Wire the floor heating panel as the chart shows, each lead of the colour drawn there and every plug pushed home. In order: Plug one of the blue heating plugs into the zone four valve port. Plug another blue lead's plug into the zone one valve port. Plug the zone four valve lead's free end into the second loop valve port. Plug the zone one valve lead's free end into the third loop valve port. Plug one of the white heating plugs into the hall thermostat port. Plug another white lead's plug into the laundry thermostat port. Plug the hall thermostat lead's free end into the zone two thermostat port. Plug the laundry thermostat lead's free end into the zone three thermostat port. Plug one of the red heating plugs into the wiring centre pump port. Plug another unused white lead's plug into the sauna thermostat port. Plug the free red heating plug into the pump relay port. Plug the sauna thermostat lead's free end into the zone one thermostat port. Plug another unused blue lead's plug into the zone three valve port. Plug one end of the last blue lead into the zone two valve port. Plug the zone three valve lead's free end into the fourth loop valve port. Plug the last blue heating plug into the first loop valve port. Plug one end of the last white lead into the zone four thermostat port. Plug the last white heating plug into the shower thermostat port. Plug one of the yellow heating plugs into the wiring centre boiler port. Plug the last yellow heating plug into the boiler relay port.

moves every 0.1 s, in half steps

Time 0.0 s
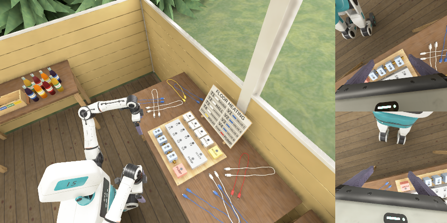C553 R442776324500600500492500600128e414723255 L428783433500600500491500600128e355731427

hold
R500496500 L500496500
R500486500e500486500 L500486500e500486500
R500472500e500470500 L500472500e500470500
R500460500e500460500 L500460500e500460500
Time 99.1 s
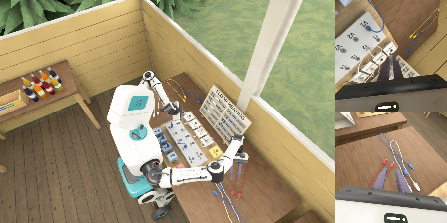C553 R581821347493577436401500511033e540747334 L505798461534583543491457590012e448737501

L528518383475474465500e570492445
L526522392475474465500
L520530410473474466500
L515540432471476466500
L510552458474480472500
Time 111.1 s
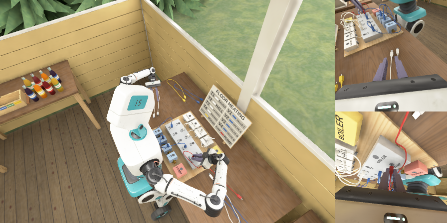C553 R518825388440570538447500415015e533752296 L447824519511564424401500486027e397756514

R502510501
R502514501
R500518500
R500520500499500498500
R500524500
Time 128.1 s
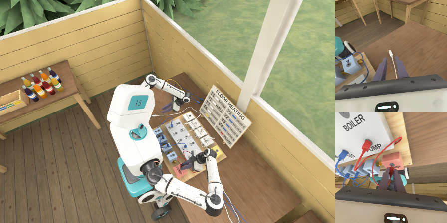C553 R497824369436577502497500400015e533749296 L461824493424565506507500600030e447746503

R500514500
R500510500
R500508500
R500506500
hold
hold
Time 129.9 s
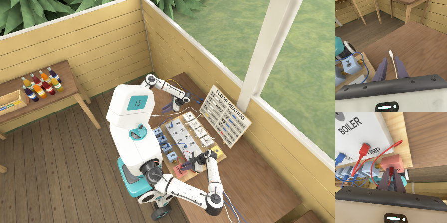C553 R497827369434575502497500400015e533752298 L461824493424565506507500600030e447746503

R500532500
R500534500
R500536500
hold
hold
hold
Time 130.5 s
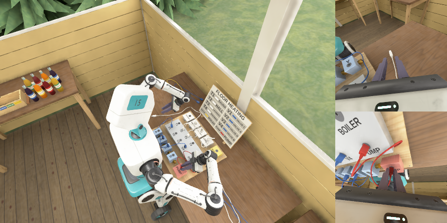C553 R497827369433574502497500400015e533752297 L461824493424565506507500600030e447746503

R500518500
R500504500500502492515
R500502500
hold
hold
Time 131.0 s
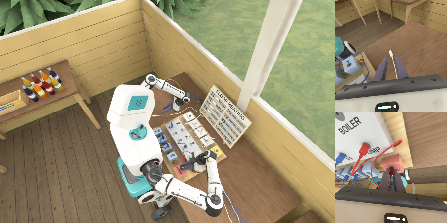C553 R496827369435576503496500400025e533752297 L461823493424565506507500600030e447746503

hold
hold
R502498499 L498502501
R506490500 L488510501
R510478499 L473520501
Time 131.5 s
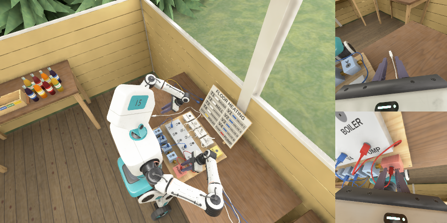C553 R497825369436577503496500400030e533751296 L460825493424565506507500600030e447746503

R520458499 L451534502500502500500
R529438499 L433546505
R536418497499498498500 L433550505500502500500
R543406491501494496500e492458492 L443550504
R553412480507486488500 L462542504e484520510
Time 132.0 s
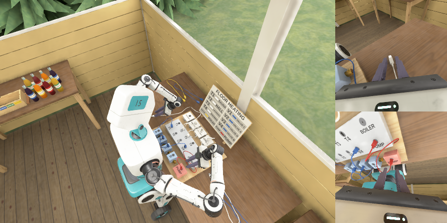C553 R507805368439579502499502400030e531744294 L444837494424565507509500600030e437751508

R560428468513476478500 L478534502e499510502
R573452454518462466500 L492524500500502500500e505508497
R584472443519450460500 L496516499500502500470
R589478438516444457500 L500508500
R590482433513442453500
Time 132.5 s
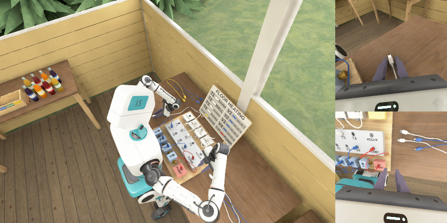C553 R529793354470595498543511410030e526738286 L442842494424564508510500600030e436753509

R590484433508438452500
R591484435503438454500
R591484435494438454500
R589482436490438455500
R580482442488444460500
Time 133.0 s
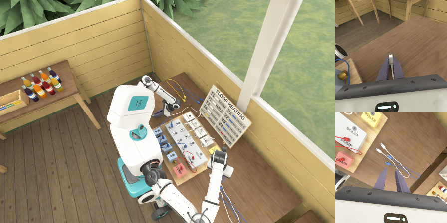C553 R554788336516598492585483450030e517741275 L442842494424564507510500600015e436753508

R568486451485452467500
R549490467486466477500
R532496479490480486500
R514498490496490493500
R503500497
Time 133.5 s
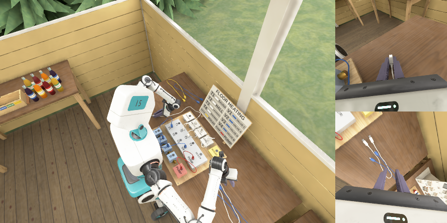C553 R564787329533594490590465473030e511745270 L442842494424564508510500600015e436753508

hold
hold
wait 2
R499508498502494506500 L500494500
R498518494507488513500 L500482500498500499500
R497532488514478521500 L504462499495500495500
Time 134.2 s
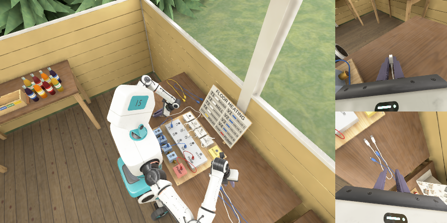C553 R564789328529595494592470476030e510746269 L442840494424565507510501600015e435752509

R496544485520466528500 L505444497489502490500
R497556480529456532500 L511424493481506482500
R496564476538450534500 L516408492473508474500
R495566474541448533500 L524400488464512466500e408456513
R494566477545450530500 L531400484458516459500e409466507
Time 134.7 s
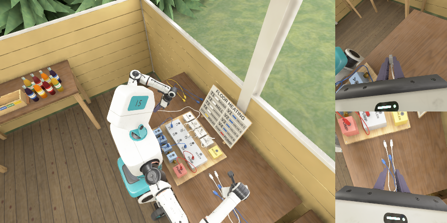C553 R563804323494596528599502513030e504751264 L446818492441581496519518597015e417741513

R494568477550450524500 L545414476457518455500
R496566476553454519500 L558432469457520453500
R498560478550462516500e556504541 L574452460461524452500
R497550482544468511500e563510552 L587472453465526451500
R501534487532478504500 L598490448469526450500
